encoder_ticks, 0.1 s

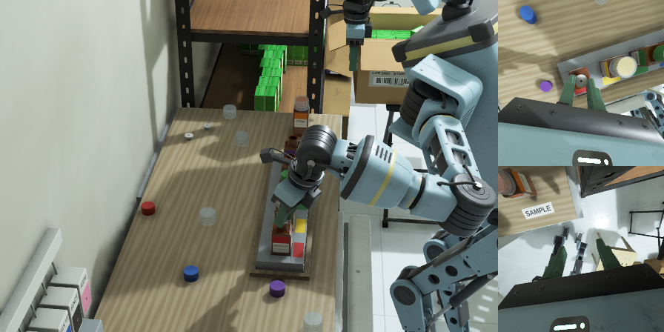R joints 139 15 -91 106 -69 89 -119, 398 -4 180, -1 0 -100, 50 -86 0, 56. L joints 131 135 -81 113 96 -92 -21, 186 647 134, 34 0 -94, -1 -100 -1, 22. Torso joints 386. Base. Camera -514 1706 1102, 50 -67 -55, -80 -59 -1
3634,2222,1015,3259,1262,3061,690,56,3543,3579,1125,3338,3138,1006,1807,22,386,0,0,2048

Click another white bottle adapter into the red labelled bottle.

3634,2222,1015,3259,1262,3061,690,56,3544,3580,1122,3338,3137,1008,1806,35,386,0,0,2048
